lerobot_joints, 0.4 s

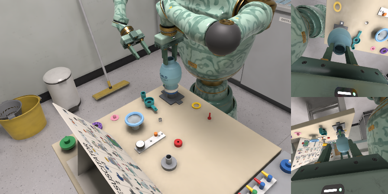R joints 78 81 -91 135 134 -42 -55, 333 -153 145, 0 84 -54, -100 0 0, 54. L joints 109 22 -89 128 133 -108 50, 332 45 198, 0 0 -100, 100 -1 0, 36. Torso joints 265. Base. Camera 881 707 712, -41 -66 -63, -80 59 -10
{"right_j1.pos": 78.1, "right_j2.pos": 81.0, "right_j3.pos": -90.7, "right_j4.pos": 135.3, "right_j5.pos": 133.9, "right_j6.pos": -41.8, "right_j7.pos": -54.7, "right_grip.pos": 49, "left_j1.pos": 109.0, "left_j2.pos": 21.8, "left_j3.pos": -88.5, "left_j4.pos": 127.6, "left_j5.pos": 133.2, "left_j6.pos": -107.6, "left_j7.pos": 49.7, "left_grip.pos": 33, "t1.pos": 264.6, "forward.pos": 0.0, "left.pos": 0.0, "turn_left.pos": 0.0}

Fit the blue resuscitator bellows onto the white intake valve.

{"right_j1.pos": 78.2, "right_j2.pos": 81.2, "right_j3.pos": -90.6, "right_j4.pos": 135.5, "right_j5.pos": 133.9, "right_j6.pos": -41.9, "right_j7.pos": -54.5, "right_grip.pos": 49, "left_j1.pos": 110.7, "left_j2.pos": 21.7, "left_j3.pos": -88.1, "left_j4.pos": 127.5, "left_j5.pos": 135.0, "left_j6.pos": -107.4, "left_j7.pos": 49.7, "left_grip.pos": 24, "t1.pos": 264.1, "forward.pos": 0.0, "left.pos": 0.1, "turn_left.pos": 0.0}
